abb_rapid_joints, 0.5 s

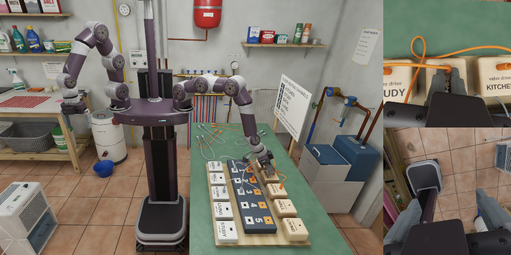R joints 31 -3 17 127 0 39 -31, 285 -324 319, 0 0 -100, 0 -100 0, 94. L joints 53 64 6 89 53 -18 -30, 340 658 87, 10 55 -83, 98 -19 0, 12. Torso joints 901. Base. Camera 1214 227 823, -88 1 -48, 0 100 1
T_ROB_R: MoveAbsJ [31.2,-3.2,17.0,126.6,0.0,39.5,-31.2], vmax, fine, tool0;
T_ROB_R: g_MoveTo 94.0;
T_ROB_L: MoveAbsJ [53.3,64.2,6.4,89.2,53.0,-18.2,-29.7], vmax, fine, tool0;
T_ROB_L: g_MoveTo 11.6;
Set_torso [901.0];
Set_base [0.0,0.0,0.0];

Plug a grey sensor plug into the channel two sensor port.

T_ROB_R: MoveAbsJ [31.1,-3.2,17.0,126.6,0.0,39.5,-31.1], vmax, fine, tool0;
T_ROB_L: MoveAbsJ [53.6,64.4,5.8,89.2,54.1,-17.3,-31.1], vmax, fine, tool0;
T_ROB_L: g_MoveTo 26.6;
Set_base [-0.1,0.0,0.0];
